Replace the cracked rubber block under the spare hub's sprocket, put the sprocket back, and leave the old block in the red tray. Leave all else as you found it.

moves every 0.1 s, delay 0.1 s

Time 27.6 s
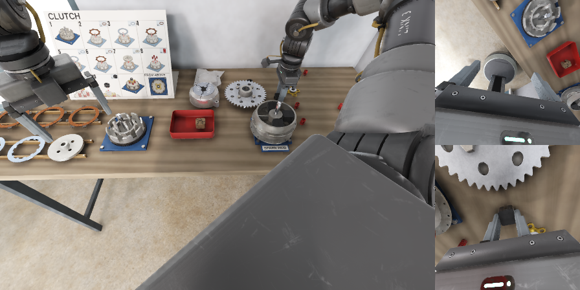C554 R562627403500600500498500600029e586521357 L426575320500600500576500564110e423481254

R500478499
R500461500
R499450500
R499443500
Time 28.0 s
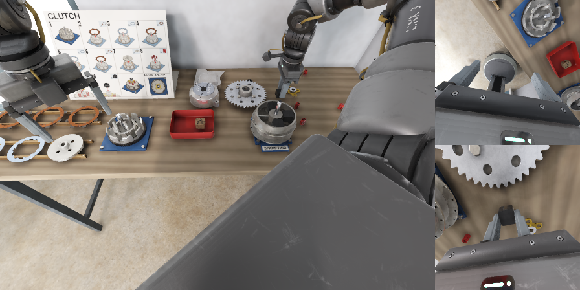C554 R562616403499600500498500600029e588513353 L426575320500600500576500564110e423481254

R499443499
R498447497
R496453492
R488467479
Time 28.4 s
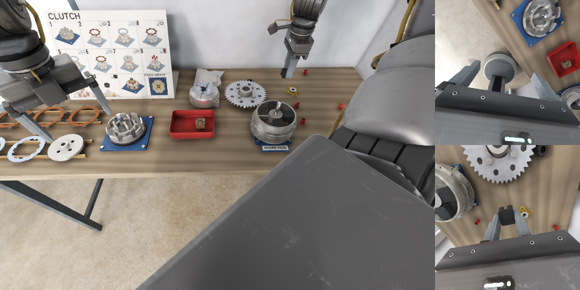C554 R562597403499600500498500600029e587504349 L426575320500600500576500565110e423481255

R480481467e507483483
R474492457
R473497452
R471500450
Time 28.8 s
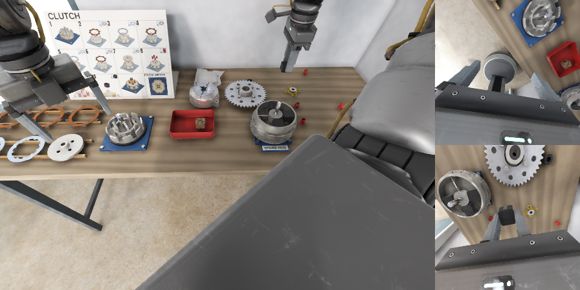C554 R554587389500600500498500600029e591496341 L426575320500600500576500564110e423481254

R471501450
R470501450
R471503453
R478512463
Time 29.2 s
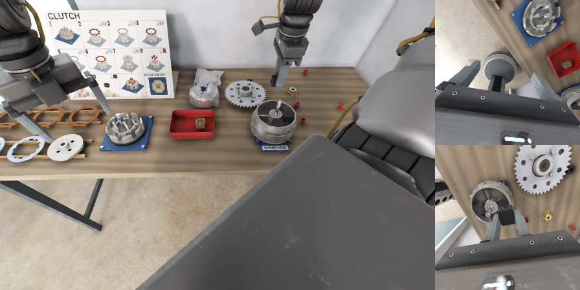C554 R544587372500600500498500600029e592495339 L426575320500600500576500564110e423481254

R485523475
R493533488
R497536497
R500529500
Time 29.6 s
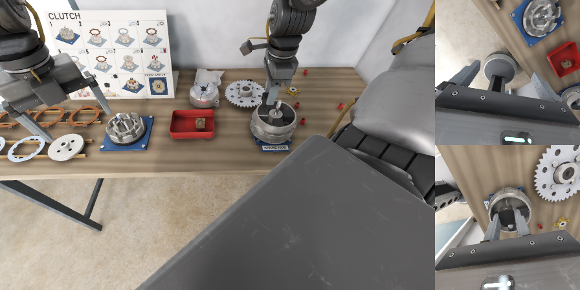C554 R537597361500600500498500600029e589499344 L426575320500600500576500564110e424481255

R500519500
hold
R499503499
hold
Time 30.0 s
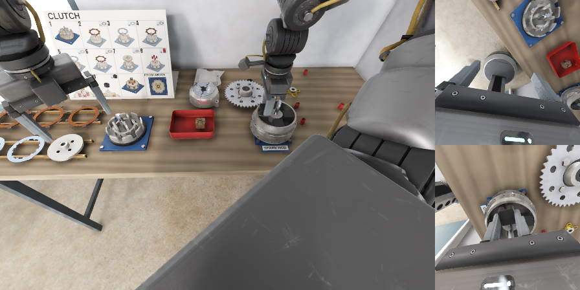C554 R537604361500600500498500600029e588502347 L426575320500600500576500564110e423481254

R500500500
hold
R500500500
R500503500
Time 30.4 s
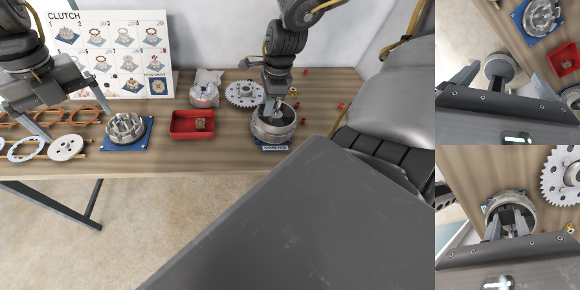C554 R537604361500600500498500600029e588502347 L426575320500600500576500564110e423481254

R499505500
R500506500
R500505500
R500505499
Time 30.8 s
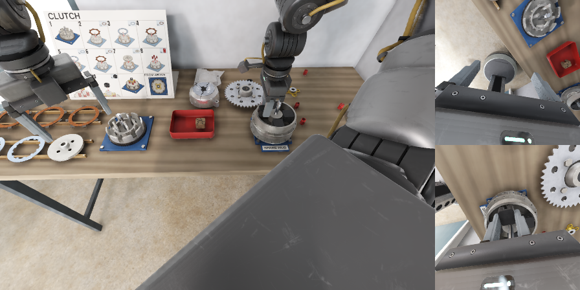C554 R537605361500600500498500600029e588503348 L426575320500600500576500564110e423481254

R500505499
R500505500
R500505500
R500505500
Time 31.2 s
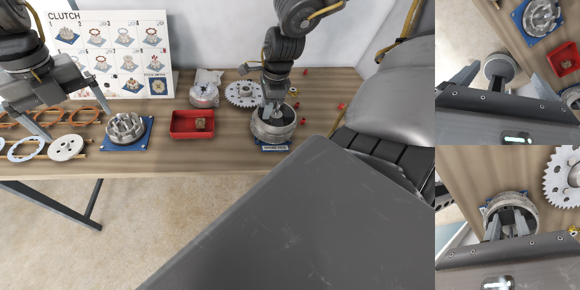C554 R537608361500600500498500600029e587504349 L426575320500600500576500565110e423481254

R500505499
R500505500
R500505500
R500506500
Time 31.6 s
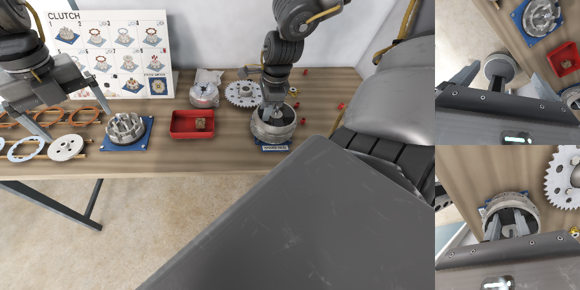C554 R537610361500600500498500600029e587505350 L426575320500600500576500564110e423481254

hold
R499502500
hold
hold
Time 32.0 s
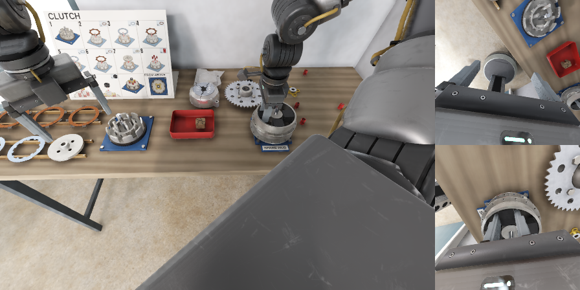C554 R537611361500600500498500600029e587506351 L426575320500600500576500564110e423481255

R500500500500500500500 B500500500
hold
hold
hold
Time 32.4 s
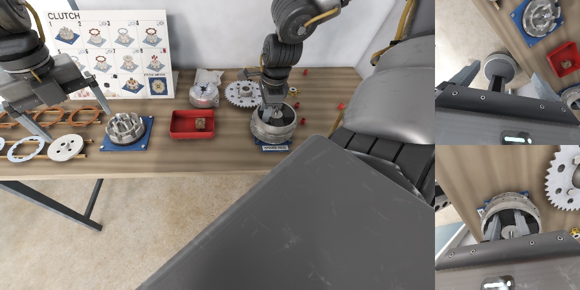C554 R537611361500600500498500600029e587506350 L426575320500600500576500564110e423481254

R500500500500500500512
hold
hold
hold
hold
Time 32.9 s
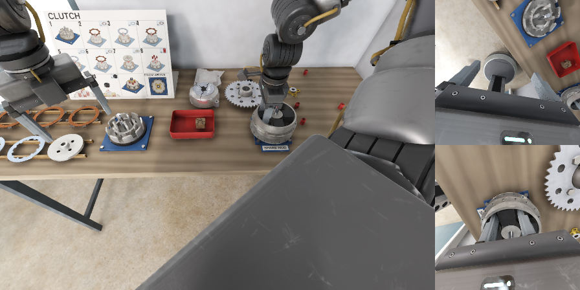C554 R537611361500600500498500600041e586506350 L426575320500600500576500564110e423481254

R500495499
R499488499
R499476499
R500466500
R500458500
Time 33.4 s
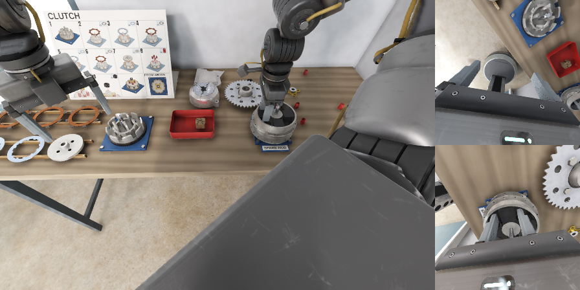C554 R537605361500600500498500600041e588501346 L426575320500600500576500564110e423481254

R500456501
R498465510
R495479522
R492494536
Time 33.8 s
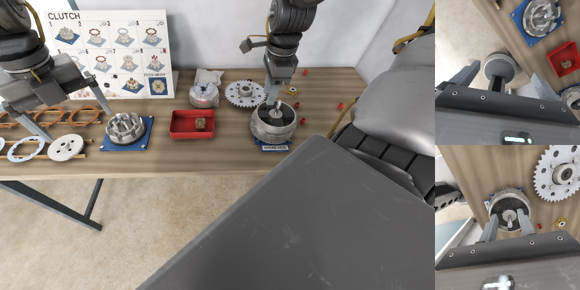C554 R537590362500600500498500600041e589494341 L426575320500600500576500565110e423481255

R489504547500500500529
R488509552
R488510552
R489512551
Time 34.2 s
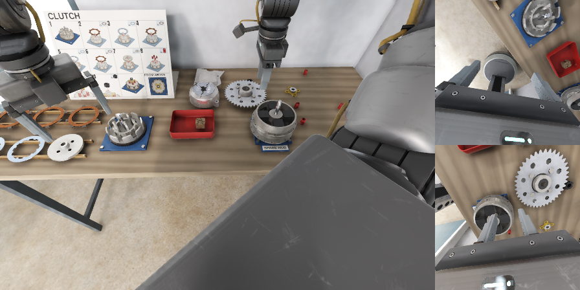C554 R533590379500600499498501600052e580494346 L426575320500600500576500564110e424481254

R489516550
R491524544
R492531537
R495531525
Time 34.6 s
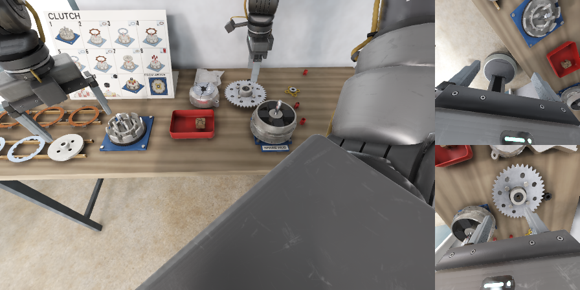C554 R529596398500600499498501600070e567499355 L426575320500600500576500564110e424481254

R497525512
R499515503
hold
hold
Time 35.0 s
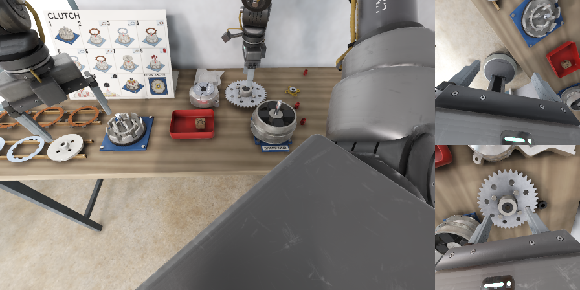C554 R528606405500600500498500600070e561506359 L426575320500600500576500564110e424481254

hold
hold
R501509500
R500519500
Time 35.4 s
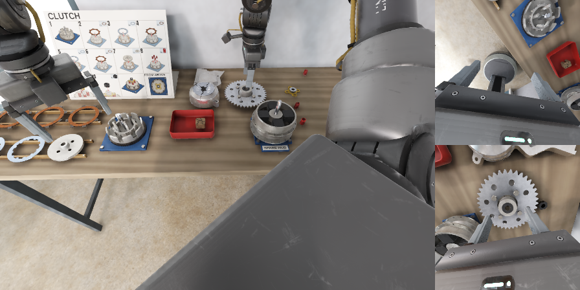C554 R528607405500600500498500600070e562507360 L426575320500600500576500564110e424481254

R500528500
R499530500
R500525500
R500515500
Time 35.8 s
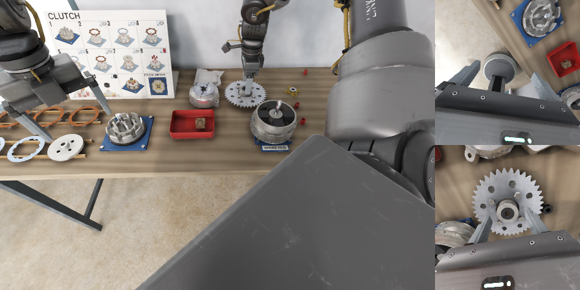C554 R528616405500600500498500600070e561512362 L426575320500600500576500564110e423481254

R500506500
hold
hold
R500500500500500500460
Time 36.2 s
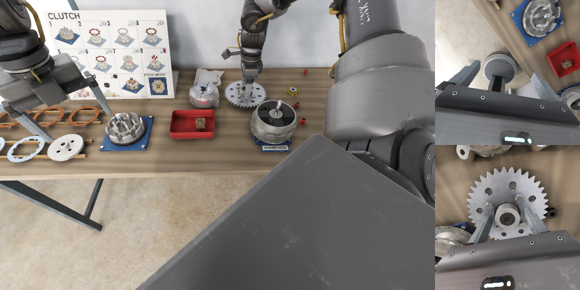C554 R528620405500600500498500600070e560514364 L426575320500600500576500565110e423481254

R500500500500500500460
R500501500500500500460
R500500499500500500460
R500500500500500500490
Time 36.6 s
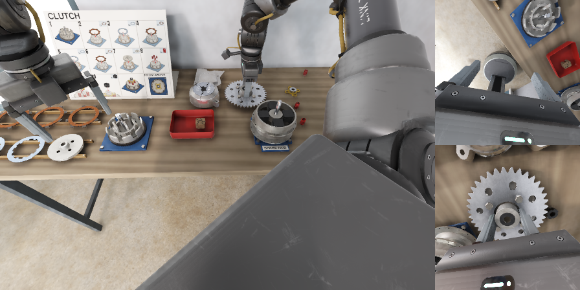C554 R528620405500600500498500600048e560514364 L426575320500600500576500564110e423481254

R500500500500500500490
R500500500500500500490
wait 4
R500489500
R500477500
R499458500
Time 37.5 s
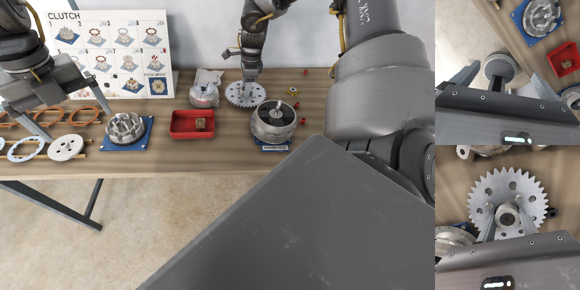C554 R528619405500600499498501600048e561512362 L426575319500600500576500564110e423481254

R499441498
R499433495
R501434492
R506442483
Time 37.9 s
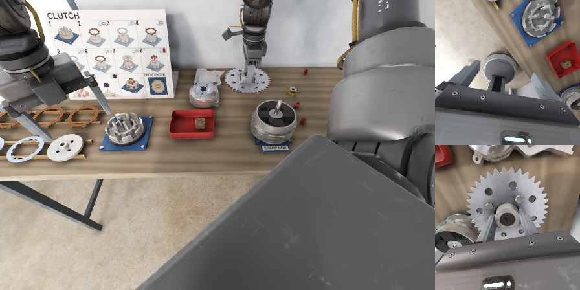C554 R528601405500600500498500600048e562503358 L426575319500600500576500565110e423481254

R512449473
R518461460
R521471451
R522483446
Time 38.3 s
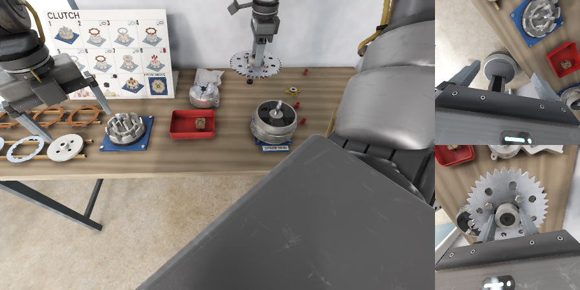C554 R532583395500600500498500600048e571492347 L426575319500600500576500564110e424481254

R523491445
R523497445
R523501447
R518508456
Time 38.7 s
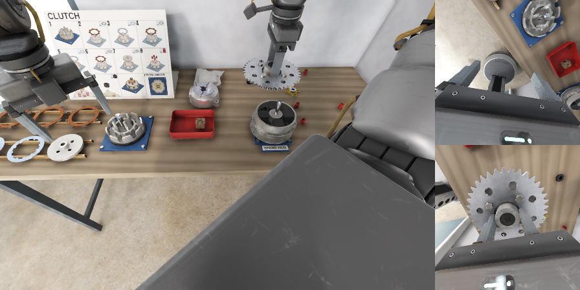C554 R542579372500600500498500600048e593491335 L426575319500600500576500565110e423481254

R513515468
R506520483
R501520493
R499515498
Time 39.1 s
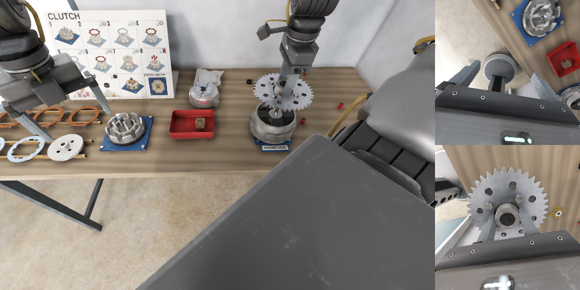C554 R547587361500600500498500600048e599497335 L426575320500600500576500564110e423481254

R499509499
R500505498
R500504498
R500503499
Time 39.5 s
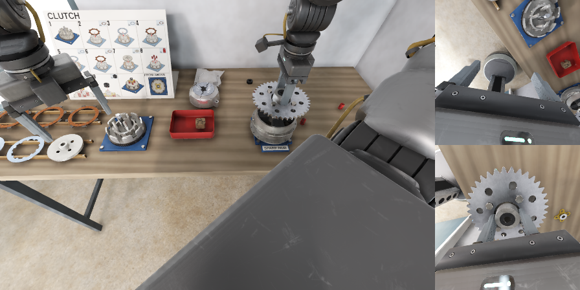C554 R547592361500600500498500600048e599499337 L426575320500600500576500564110e423481254

hold
hold
hold
hold
